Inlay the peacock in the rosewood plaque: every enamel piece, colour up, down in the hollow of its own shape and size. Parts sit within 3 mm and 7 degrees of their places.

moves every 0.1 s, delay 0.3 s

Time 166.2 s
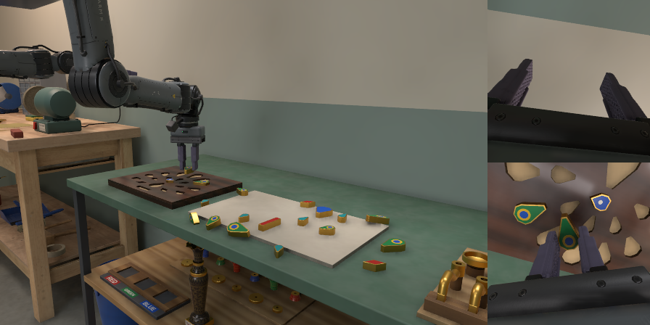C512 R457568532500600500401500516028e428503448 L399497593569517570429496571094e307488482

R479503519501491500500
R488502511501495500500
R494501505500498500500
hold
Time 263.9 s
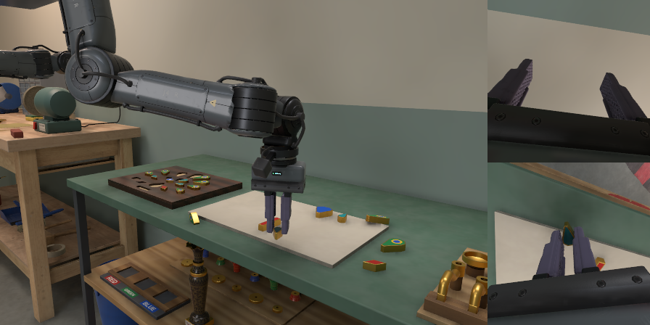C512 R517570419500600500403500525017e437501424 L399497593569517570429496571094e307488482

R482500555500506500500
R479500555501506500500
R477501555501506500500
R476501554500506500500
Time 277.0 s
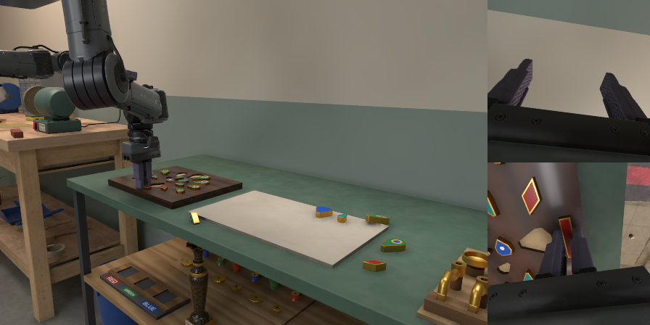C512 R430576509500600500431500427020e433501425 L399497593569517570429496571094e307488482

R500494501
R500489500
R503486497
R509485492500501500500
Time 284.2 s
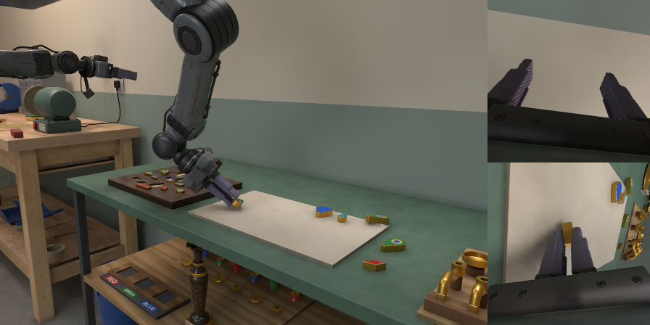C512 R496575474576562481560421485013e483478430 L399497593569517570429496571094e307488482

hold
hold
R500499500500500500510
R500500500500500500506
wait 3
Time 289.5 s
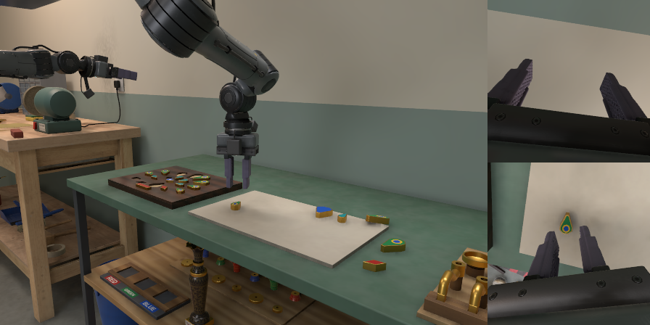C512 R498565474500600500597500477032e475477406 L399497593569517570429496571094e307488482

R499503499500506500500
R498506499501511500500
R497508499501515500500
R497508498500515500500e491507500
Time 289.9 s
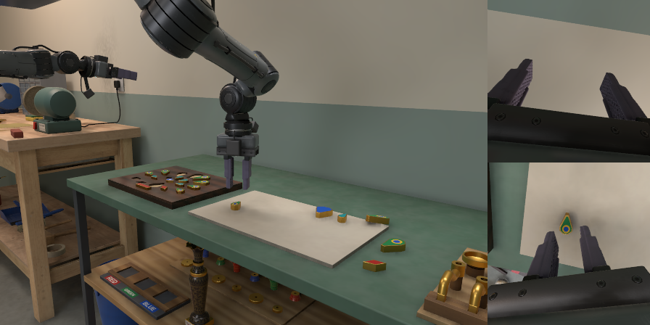C512 R498566473500600500596500473032e475477406 L399497593569517570429496571094e307488482

R498508499500513500500
R498510499500508500500
R500511500500504500500
R500513500
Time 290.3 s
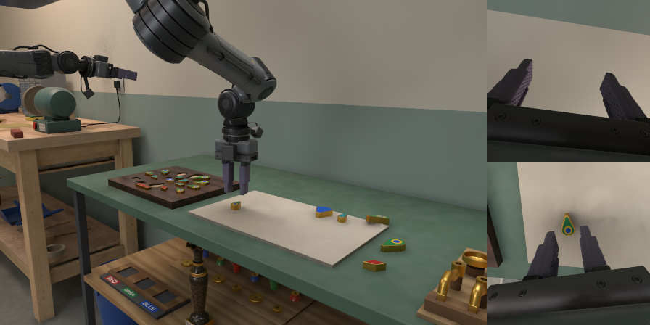C512 R496569473500600500589500454032e472479406 L399497593569517570429496571094e307488482

R500514500
R500511500
R500507500
hold
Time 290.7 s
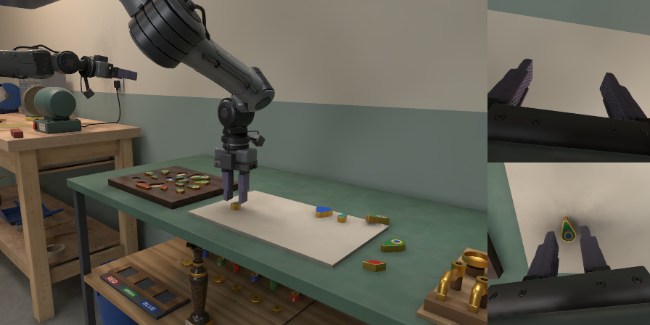C512 R496575473500600500586500448032e470481406 L399497593569517570429496571094e307488482

hold
hold
R500500500500500500468
hold
hold
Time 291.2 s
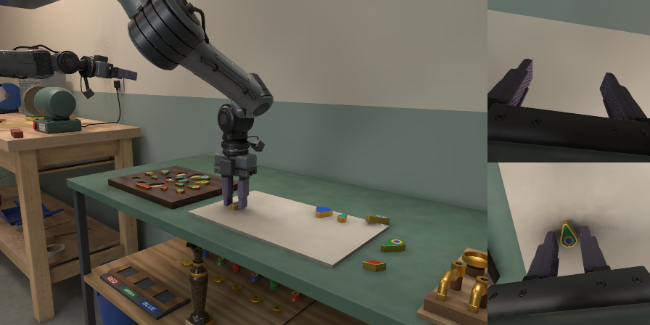C512 R496578473500600500586500449032e470482407 L399497593569517570429496571094e307488482

hold
hold
hold
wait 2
R500497500
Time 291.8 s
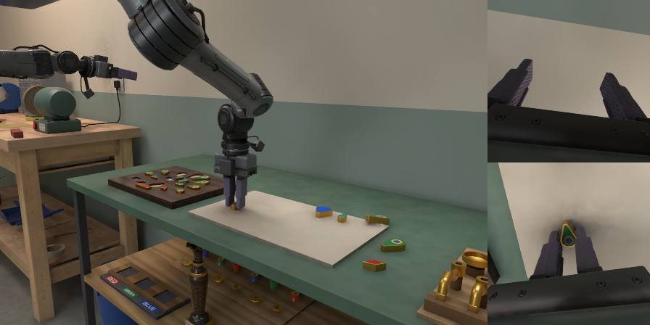C512 R496578473500600500586500449021e470482407 L399497593569517570429496571094e307488482

R500491500
R499485503500502500500
R496481507500504500500
R488482517500509500500
R478487530500516500500
R468492542500522500500e501512531
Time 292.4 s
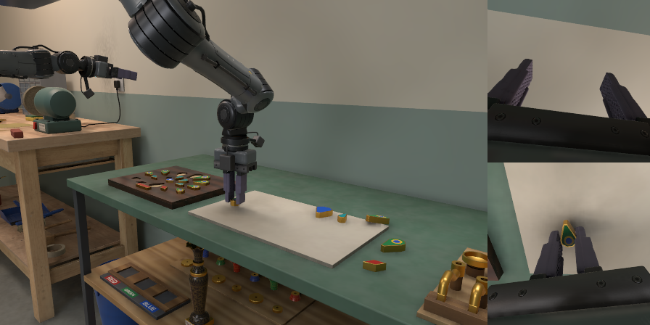C512 R496574473500600500585500447021e470481406 L399497593569517570429496571094e307488482

R461497547500526500500e509506537
R459499546500528500500e509505540
R457500544500529501500e506504543
R454500542500529501500e504503545
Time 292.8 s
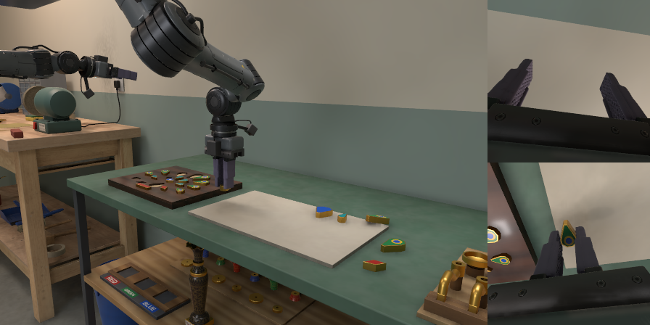C512 R487568486500600501571500429021e470485414 L399497593569517570429496571094e307488482

R452499541500528500500e502501546
R450500538500528500500e499500548
R449500536500529501500e495499548
R447500534500529501500e491498549
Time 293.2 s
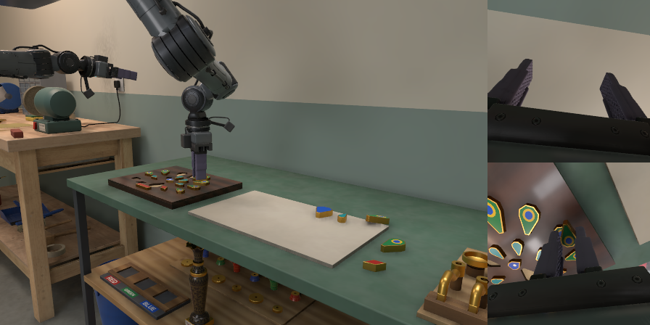C512 R468568506500600500534500406021e473487433 L399497593569517570429496571094e307488482

R446500531500528500500e488496550
R447501528500527500500e483496546
R449503524500526500500e473502536
R456504519500522501500
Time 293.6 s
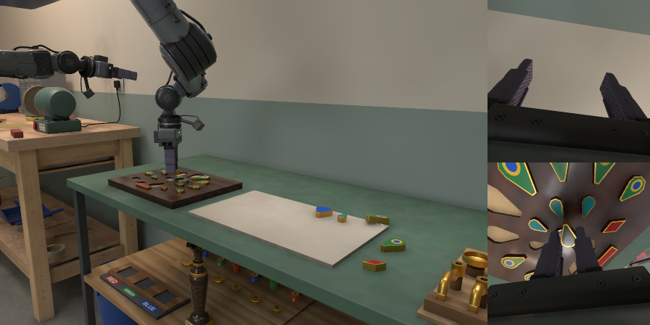C512 R445568523500600500492500400021e471486455 L399497593569517570429496571094e307488482

R465503513500517501500
R478503508500511500500
R489502504500506500500
R496501502
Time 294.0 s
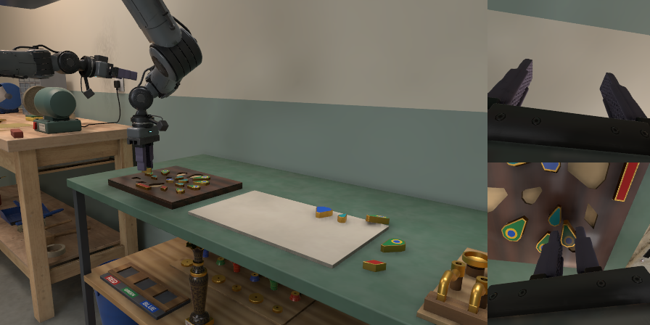C512 R423569534500600500455500411021e461487472 L399497593569517570429496571094e307488482

R499500500
hold
hold
hold
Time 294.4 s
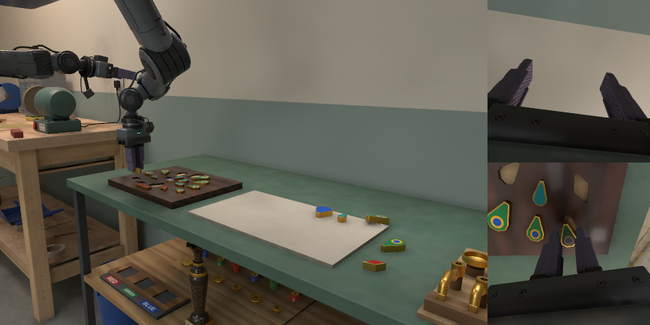C512 R417570537500600500445500416021e455488474 L399497593569517570429496571094e307488482

R500503500
R499507499501500499500
R499508499
R500509499
R500508500
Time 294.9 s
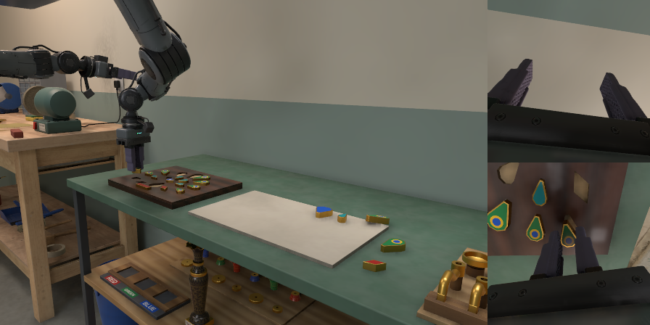C512 R416570537500600500445500416021e455488474 L399497593569517570429496571094e307488482

R500507501
R500505500
R500500500
hold
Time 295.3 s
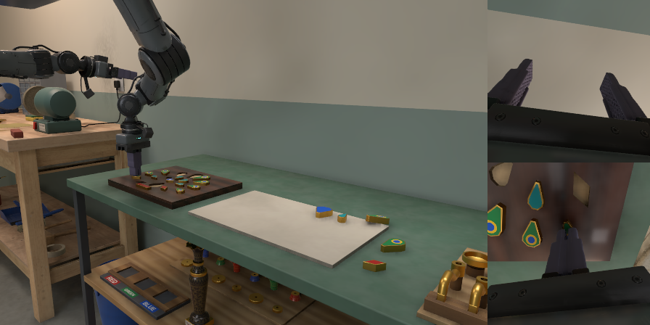C512 R416574536501600501445501416000e455489473 L399497593569517570429496571094e307488482

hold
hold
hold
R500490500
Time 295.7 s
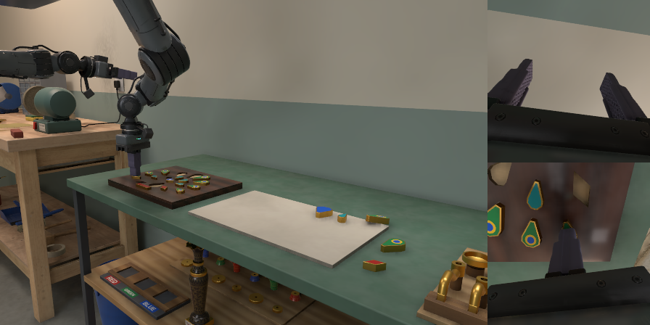C512 R416575536501600501445501416000e455489473 L399497593569517570429496571094e307488482

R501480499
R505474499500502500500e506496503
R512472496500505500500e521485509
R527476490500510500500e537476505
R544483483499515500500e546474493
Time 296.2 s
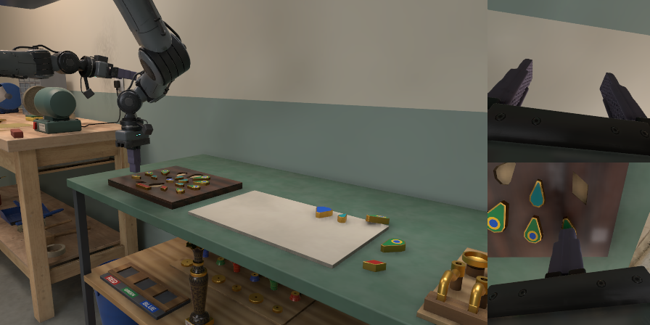C512 R416570536501600501445501416000e455489473 L399497593569517570429496571094e307488482

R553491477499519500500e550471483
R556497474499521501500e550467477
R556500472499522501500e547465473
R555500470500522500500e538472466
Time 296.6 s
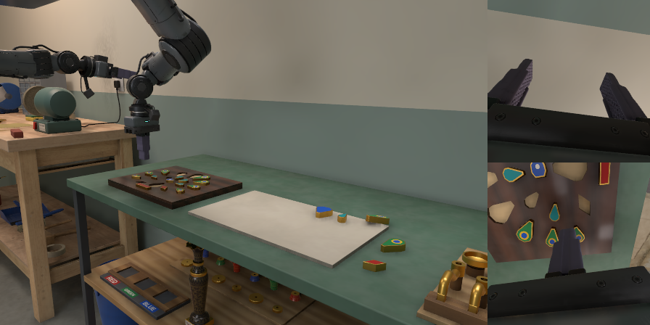C512 R428560532501600501433501425000e470480473 L399497593569517570429496571094e307488482

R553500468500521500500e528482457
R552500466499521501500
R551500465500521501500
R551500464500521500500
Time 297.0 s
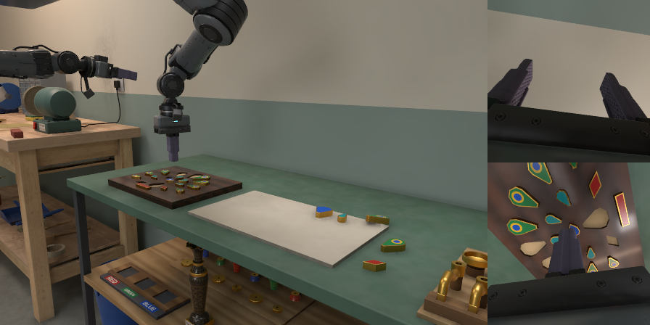C512 R453559519501600500412501452000e490466460 L399497593569517570430496571094e307488482

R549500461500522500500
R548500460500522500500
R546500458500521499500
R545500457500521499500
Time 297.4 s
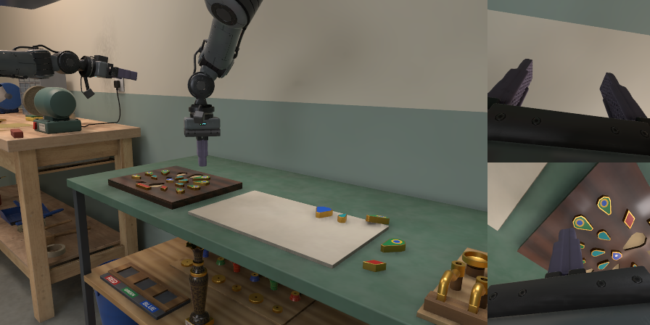C512 R475559503500600500401500483000e497460439 L399497593569517570430496571094e307488483

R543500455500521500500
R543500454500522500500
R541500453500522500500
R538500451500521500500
